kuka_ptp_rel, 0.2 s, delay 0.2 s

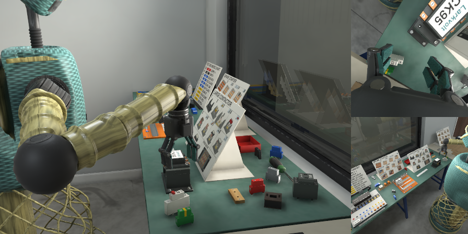R joints 135 93 53 135 94 96 -60, 460 -439 143, 0 1 -100, 97 23 1, 85. Torso joints 621. Base. Camera 147 -1382 565, 29 92 -27, 95 -31 -3

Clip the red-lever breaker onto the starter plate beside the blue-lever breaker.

PTP_REL {A1 -2.72, A2 3.76, A3 3.03, A4 -1.24, A5 -1.94, A6 1.41, A7 -4.76}
SET_torso({t1 -1.6})
